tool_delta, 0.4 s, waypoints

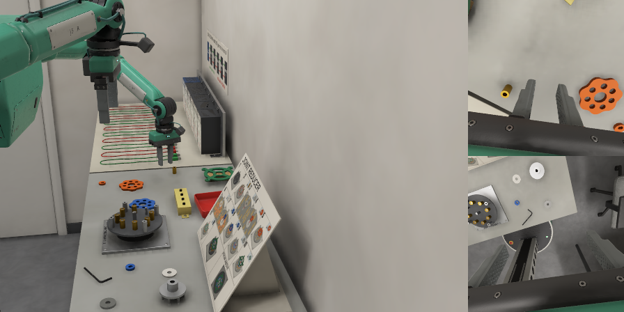R -268 333 1112, 0 100 0, 6 0 -100, 110. L -250 757 1857, -1 100 -1, -81 -1 -59, 30. Base. Camera 843, 0 37 93, 100 -1 0

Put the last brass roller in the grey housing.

R500500500 L444432528501500495500 B500500500
